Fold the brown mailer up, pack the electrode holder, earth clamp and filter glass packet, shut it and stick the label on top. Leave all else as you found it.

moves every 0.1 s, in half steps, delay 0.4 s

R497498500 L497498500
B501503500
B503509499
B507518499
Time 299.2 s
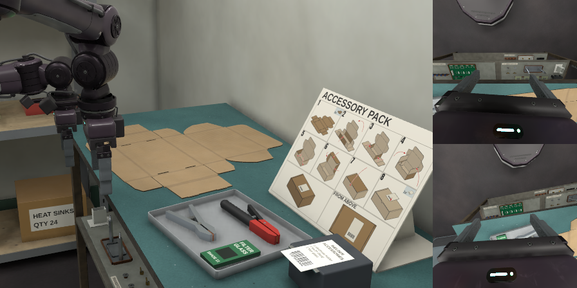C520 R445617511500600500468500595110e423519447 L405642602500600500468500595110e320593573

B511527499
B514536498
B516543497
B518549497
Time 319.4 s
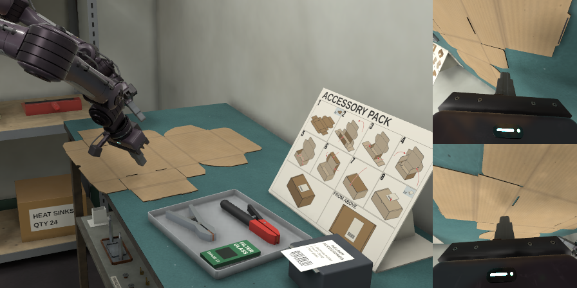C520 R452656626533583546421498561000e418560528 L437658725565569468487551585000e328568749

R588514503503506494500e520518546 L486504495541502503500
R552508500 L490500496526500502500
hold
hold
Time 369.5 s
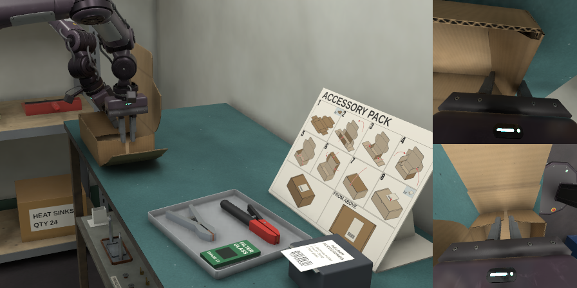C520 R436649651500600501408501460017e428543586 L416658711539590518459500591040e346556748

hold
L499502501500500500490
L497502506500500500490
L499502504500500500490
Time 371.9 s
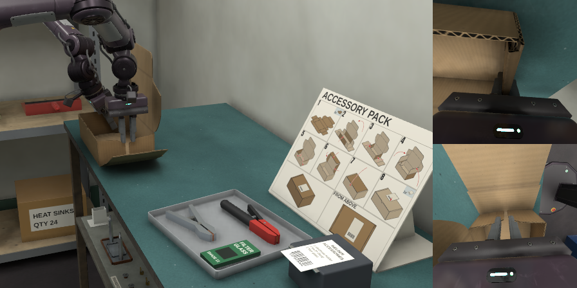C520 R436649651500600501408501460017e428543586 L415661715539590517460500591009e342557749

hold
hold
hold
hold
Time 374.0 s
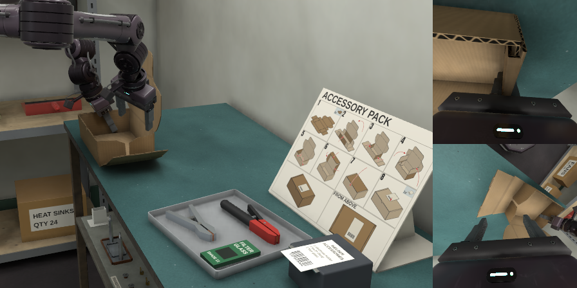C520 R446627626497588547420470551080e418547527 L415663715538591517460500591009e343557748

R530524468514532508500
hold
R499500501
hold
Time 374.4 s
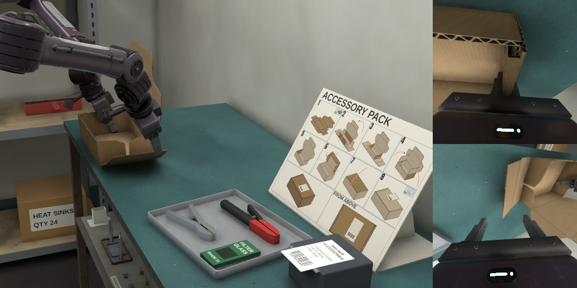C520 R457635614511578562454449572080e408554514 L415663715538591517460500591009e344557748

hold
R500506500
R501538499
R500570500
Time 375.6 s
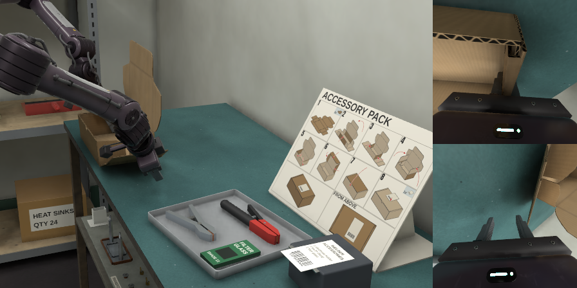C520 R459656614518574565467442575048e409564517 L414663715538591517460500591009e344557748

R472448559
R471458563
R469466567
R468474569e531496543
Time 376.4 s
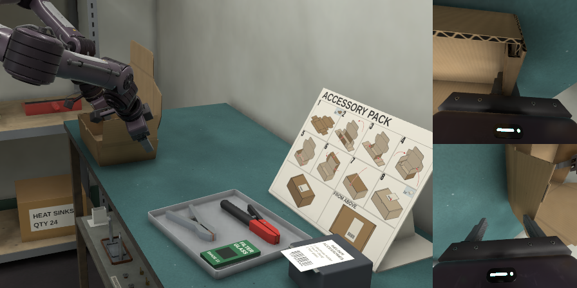C520 R450638636518574565467443575080e415561523 L415663715538591517460500591009e343557748

R475532550e519520553
R477532547499498499497
R484526532489498495500
R493522510477500489493
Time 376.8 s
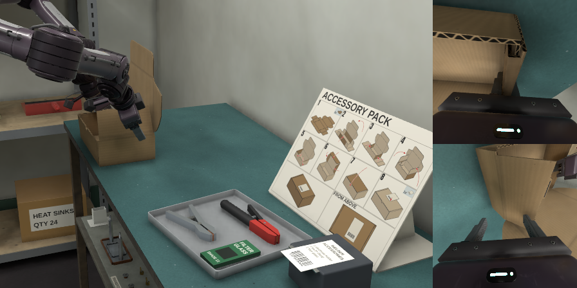C520 R443638651518574565467443575080e422563535 L415663715538591517460500591009e344557748

R499516501471500487500
R500516497468500487489
R500518497468500487500
R500518497471500487496e509486572
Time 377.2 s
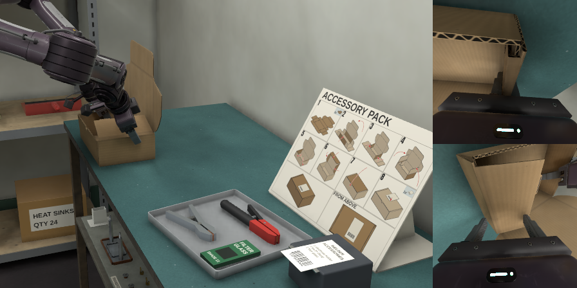C520 R439644660518575563466444576080e426566546 L415663715538591517460500591009e344557748

R501516496471500487500
R501516496471500487497
R501516496471500487500
R503516494473500488494
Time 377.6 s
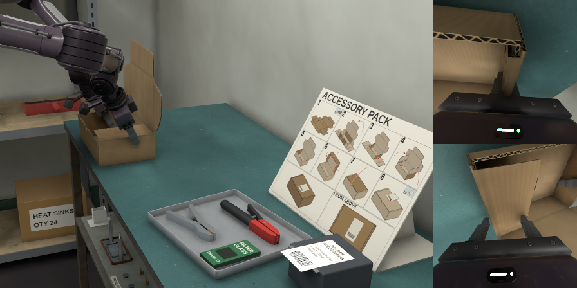C520 R438648661527586544462468587069e429564560 L415663715538591517460500591009e344557748

R503520494483500492500
R504528490494500497489
R504534487
R502534489499500501491e499512499
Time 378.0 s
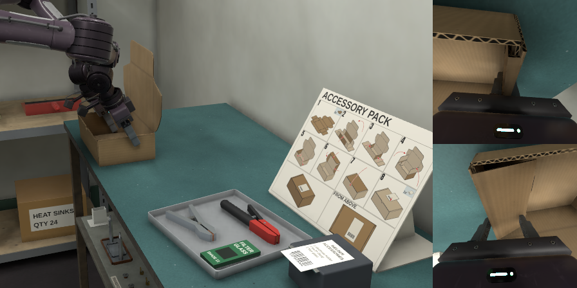C520 R438651661535590527460488591062e429563575 L415663715538591517460500591009e344557748

R505528489e499508499 L501510499
R504524490e500508494
R503514491e500504497
hold
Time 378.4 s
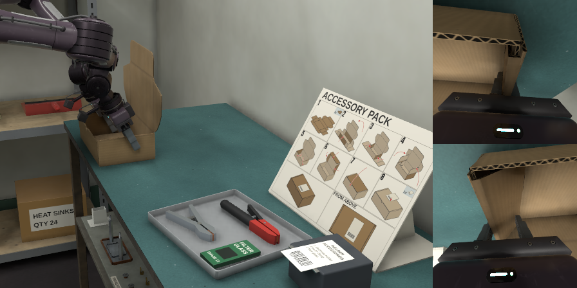C520 R439656660539590518459500591046e428565580 L415663715538591517460500591009e344557748

hold
R501502496500500500489
R503502491500500500476
R505500489
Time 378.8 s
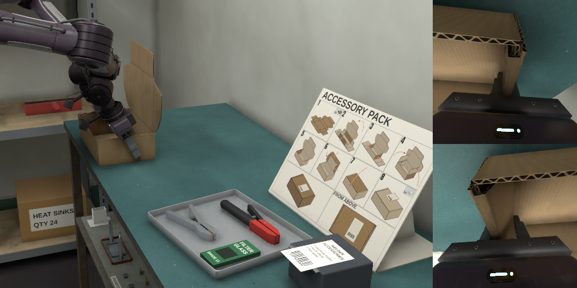C520 R440661658539591517459500591038e428566579 L415663715538591517460500591009e344557748

R505500489500500500462
R507500484
R508500486
R505504491
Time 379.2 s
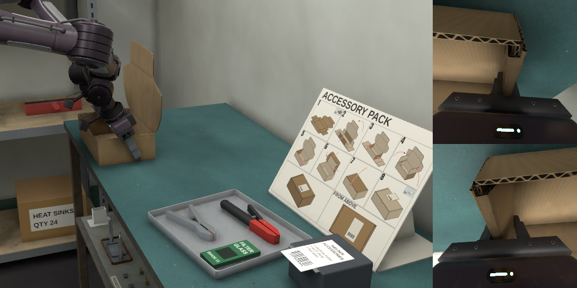C520 R440662657539591517459500591038e428566579 L415663715538591517460500591009e344557748

R501504496
hold
hold
hold
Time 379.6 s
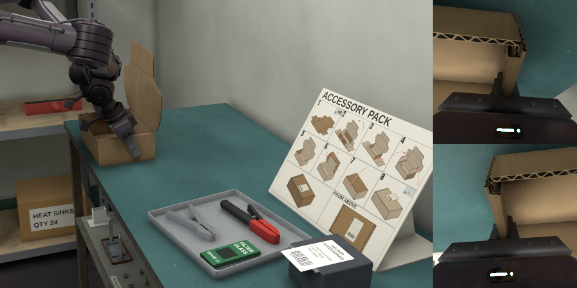C520 R441661655538591517460500592009e428566576 L415663714538591517460500592009e344557748

R501512496500500500507
R501520496
R501528496
R501534496
R503530497
hold
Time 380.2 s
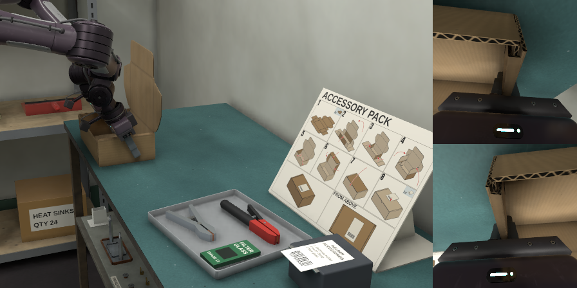C520 R441661655539591517460500592009e428566577 L415663714538591516460500592009e344557748

hold
hold
hold
R501498496 L500494500
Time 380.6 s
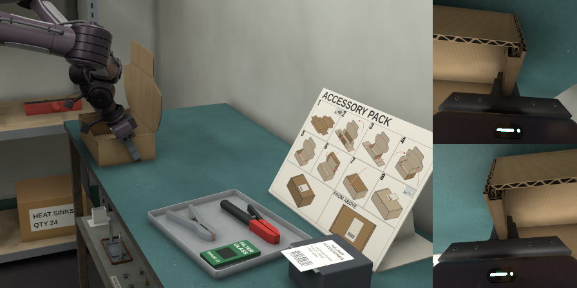C520 R441663655538591517460500592010e428567577 L415663714538591516460500592009e344557748

R500478494e504484496 L500478497
R501476496 L499476499
R496486496
hold
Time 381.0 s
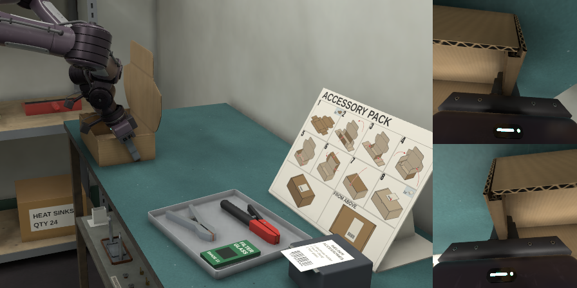C520 R441663655537591517460500592010e428567577 L415663714538591516460500592009e344557748

hold
R500498497
L500500500 B500493505
B499481513
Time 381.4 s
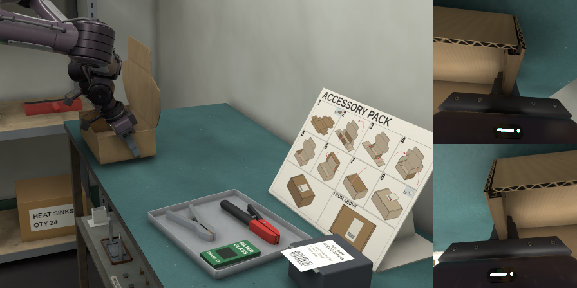C520 R441660655538591517460500592009e429565576 L415660714539591517460500592009e342556749

B499468522
B499457530
B500448536
B500442540
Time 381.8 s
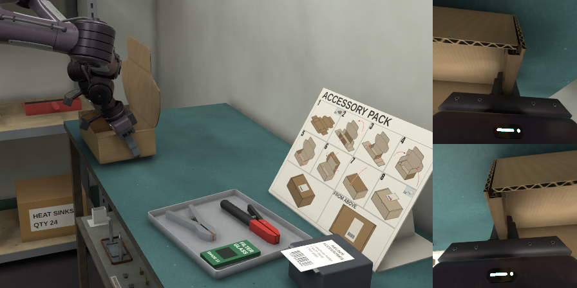C520 R441660655538591517459501591009e429565576 L414661714539591517459501591009e341556748

B500439542
B500439542
B500443540
B500449536
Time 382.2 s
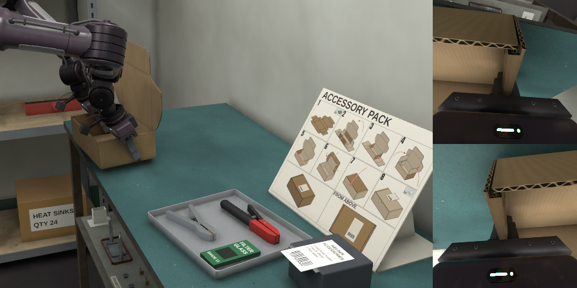C520 R443660645537591521450500587009e438565567 L410660702537590521450500587009e336556732

B500457530
B499467523
B499479515
hold
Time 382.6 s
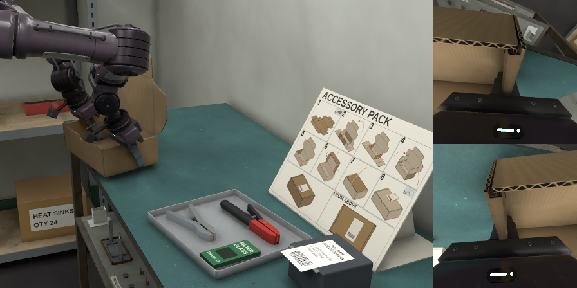C520 R446660635533591526439500580009e451565558 L407660687534590526440500580009e328556707

hold
hold
hold
hold
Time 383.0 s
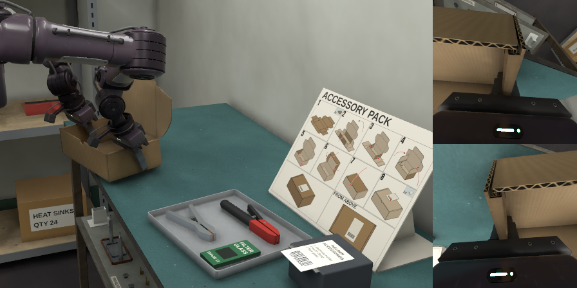C520 R449660630532591528435500576009e459565553 L406660679532591528435500576009e326556692

hold
hold
hold
hold
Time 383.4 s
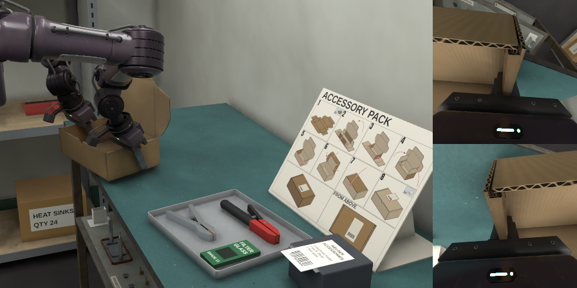C520 R448660632532591527435500576009e459565553 L405661681533591527435501576009e325556692

R521500489500502500490 L524498492500502500490
R543500477501504499500 L553498484500504500500
R560500468500506500500 L571498477501506501500
R566500468500506500500 L576498475501506501500
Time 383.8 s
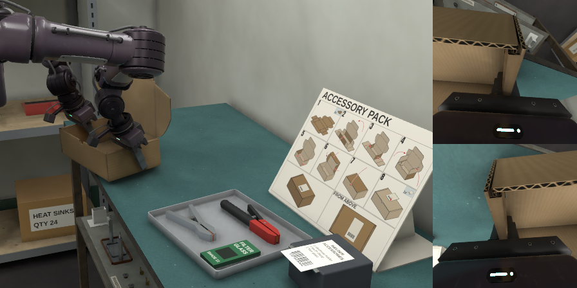C520 R448660631532591527435500576009e459565553 L406660680532591527435500576009e326556692

R566500468500506500500e513488466 L577500476500506500500e580506488
R563500468500506500500e510488469 L576500475500506500500e580506485
R563498468501508499500e510490469 L574498477501506499500e574508479
R564500467501508499500 L576498475501506499500e571510477
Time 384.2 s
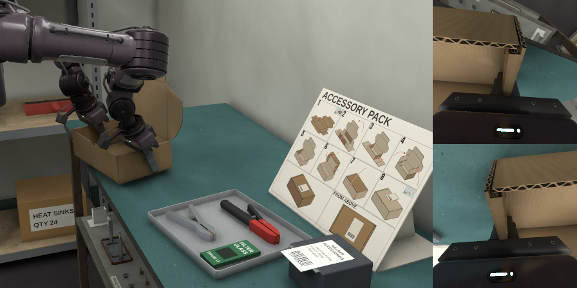C520 R458660627533591526437500578009e462564547 L418660677533591526437500578009e336557692

R566500468500506500500 L577498476500506500500e570510472
R561500470500506500527 L571500477500506500527e563512471
R536506479 L543506486e540508480
R508512491 L511512494e517508491
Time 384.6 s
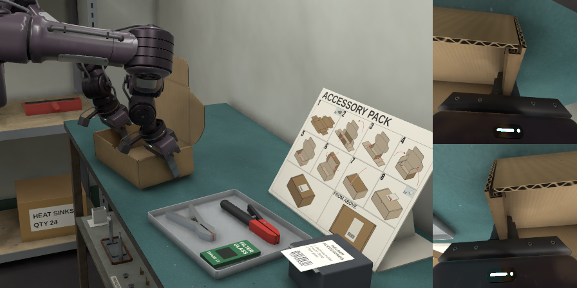C520 R473661620534591525441500581009e465562538 L435661672534591525441500581009e353559688

hold
R494504500
L497500500
hold
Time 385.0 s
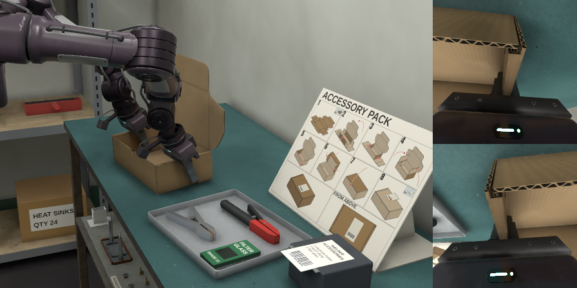C520 R484662614535591524444499583010e466561532 L448662668535591524444500583009e365560683

hold
L499500499
hold
hold
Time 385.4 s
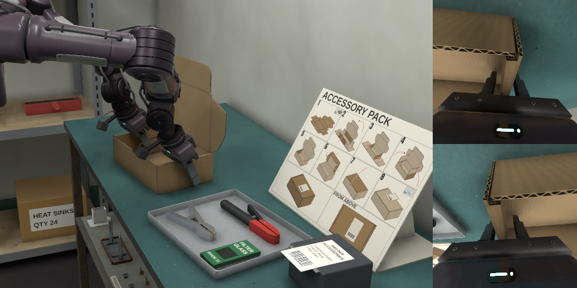C520 R483663615535591524444500583036e466561533 L447663668535591524444500583036e365561683

R487460490 L487458490
R475420482 L475416482
R472400477e505456472 L471396481500504497500e467452518
R475406471497496500523e505452472 L470400483500510497494e465450519
R497424453492478500500e504458449 L479412494500524494500
R521450431486458503500e496466419 L487428505500540492500
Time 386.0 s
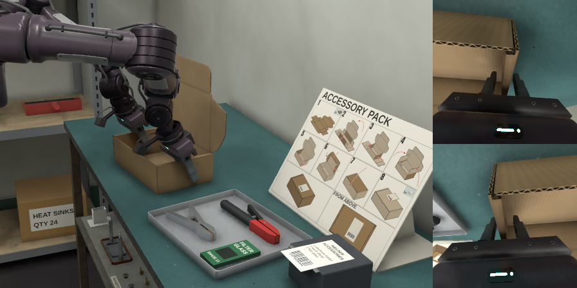C520 R482657613535591524444499583036e466560531 L446657667535591524444500583036e364560683

R536468418483448503500e492472415 L495442511500548489500
R544482415483442503500e488478425 L498450511498550487500
R553498421483442503500 L498454511498550487500
R560514425480442503500 L495456514500550486500
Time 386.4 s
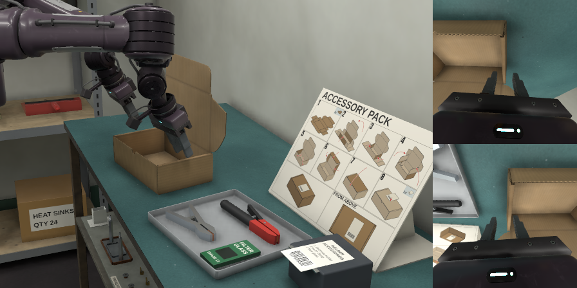C520 R479639605532592524434503575036e467550521 L440637665541589518456502590030e354549688

R563524430480442503500 L495458514500548486500
R566528433483444503500 L496458513498548487500
R567528431483444503500e505494521 L496456513498550487500
R567528431482444502500 L496456513500550489500
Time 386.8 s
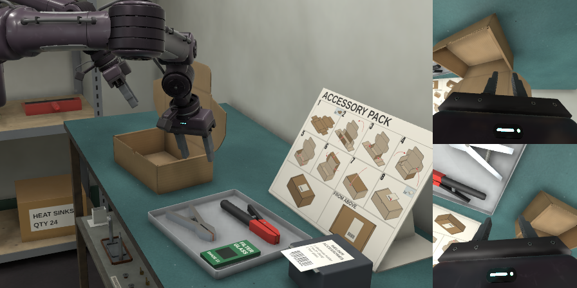C520 R490637587518596523408508539059e464545503 L440626668553585499494505600030e336546692

R567526434483444501500 L496456513500550489500
R564528432482444502500e511520544 L495456511498550487500e513482498
R564528432482444502500e510534553 L495458511498548487500
R559528437484448502500e507534556 L495458511500548489500
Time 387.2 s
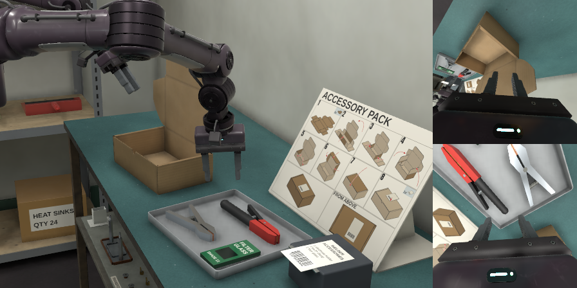C520 R505643571507599515400507495059e464544502 L439616671556579477532505595030e326546692

R536514462492468500500 L495458511500550489500
R510502487496488499500 L496458510500546489500
R497498497499498499500 L496476504498528493500
L497490500
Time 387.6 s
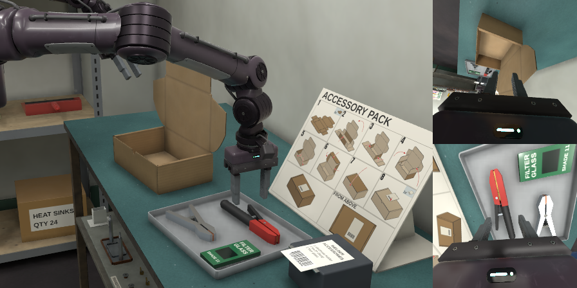C520 R520650556500600503411502454059e466547511 L438607674551574456565501576030e327542692

hold
R499498499
hold
hold
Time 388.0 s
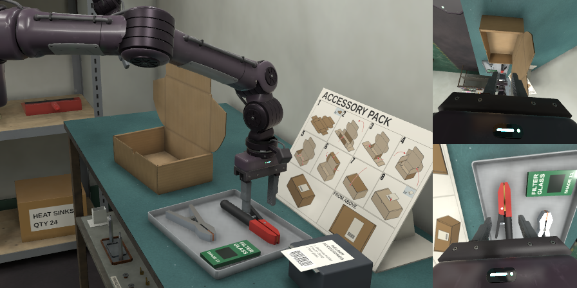C520 R523651553500600500416500445059e466549514 L438600676541570442583497556030e334537691

hold
R494498500
hold
hold
hold
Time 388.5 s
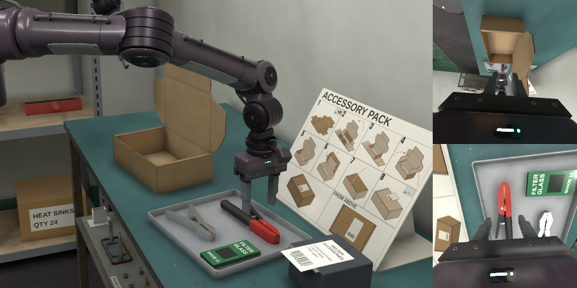C520 R523651553500600500416500445059e466549515 L438600676541570442583497556030e334537691

R500528497
R501558499
R500560497
R499546499
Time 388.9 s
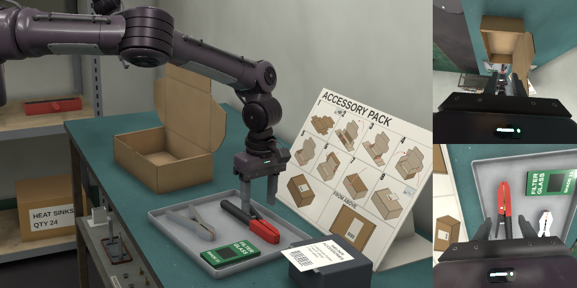C520 R523651553500600500416500445059e466549514 L438600676541571442583497556030e334538691

R497524500
R496504499
hold
R499496499500500500460
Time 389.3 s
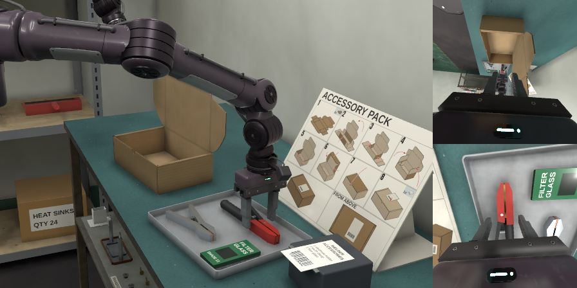C520 R523662553500600500416500445059e467555518 L438601676541571443583497556030e334538691

R499498499500500500460
R496500499500500500460
hold
hold
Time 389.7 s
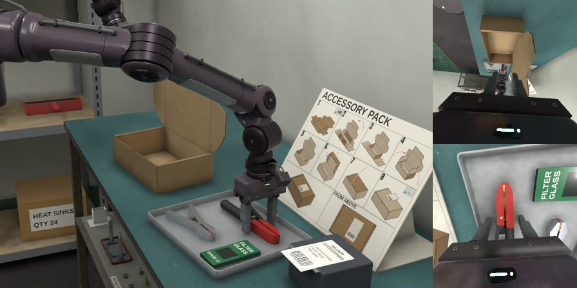C520 R523664553500600500416500445059e466557519 L438600676542571443583497556030e334538691

R499496499500500500460
R499496499500500500462
hold
hold
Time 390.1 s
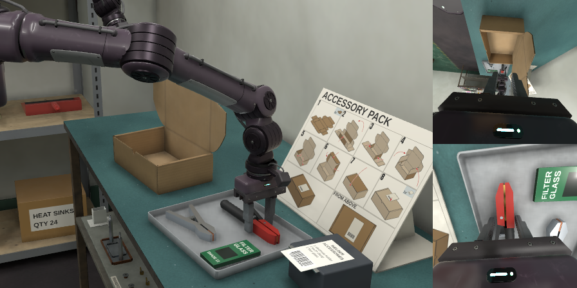C520 R523664553500600500416500445039e466557519 L438600676541571442583497556030e334538691

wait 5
R496494499
hold
hold
hold
R493458502
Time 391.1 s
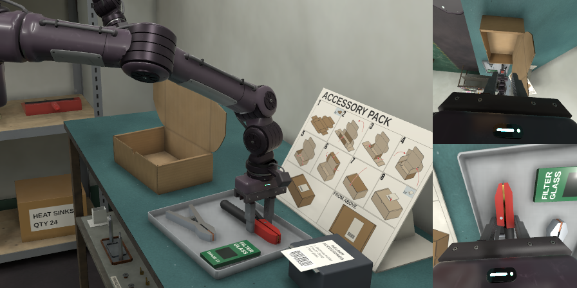C520 R523664553500600500416500445038e466557519 L438600676541571443583497556030e334538691

R485420508
R461418521
R436432536500500500500
R425442545500498500500e497466480
R425448548e497472492
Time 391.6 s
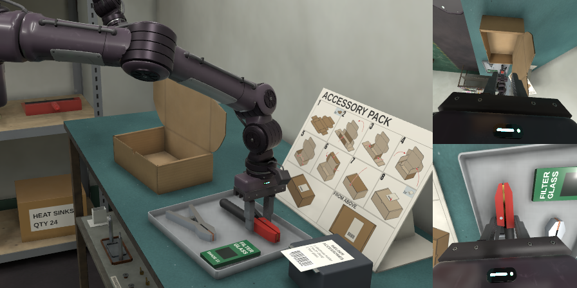C520 R523661553500600500416500445038e467555518 L438601676541571442583497556030e334538691

R424458555e499480507
R425466562
R428478567
R430490571
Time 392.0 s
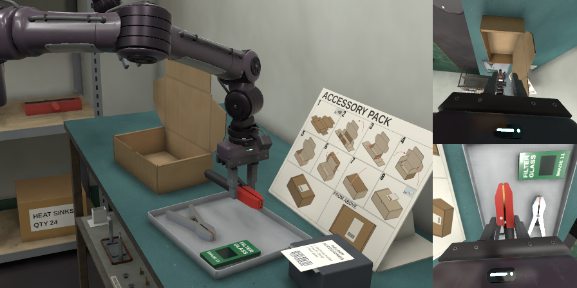C520 R511645561501600500417501445038e465546509 L438600676542570442583497556030e334537691

R432494576
R433494577
R433494577e501498569
R432494576
